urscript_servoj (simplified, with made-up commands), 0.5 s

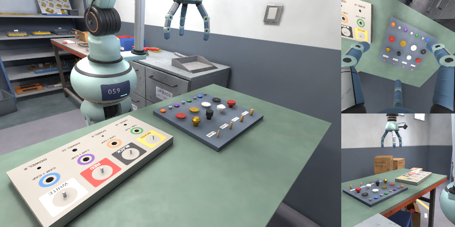R joints -19 4 105 -3 64 -70, 394 132 316, 0 0 -100, 0 100 0, 127, tips 0 -72 147, 62 36 147, -62 36 147. Torso joints 282. Base. Camera 922 -316 383, -70 53 -47, 59 81 4
servoj([-0.3325, 0.0759, 1.8330, -0.0490, 1.1103, -1.2184])
rq_move(26)
set_thumb([0.000, -0.072, 0.147])
set_index([0.062, 0.036, 0.147])
set_middle([-0.062, 0.036, 0.147])
set_torso([0.282])
set_base([0.000, 0.000, 0.0000])

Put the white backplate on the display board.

servoj([-0.4699, 0.1695, 1.7354, -0.0684, 1.1158, -1.1040])
rq_move(89)
set_thumb([0.000, -0.059, 0.146])
set_index([0.043, 0.025, 0.146])
set_middle([-0.043, 0.025, 0.146])
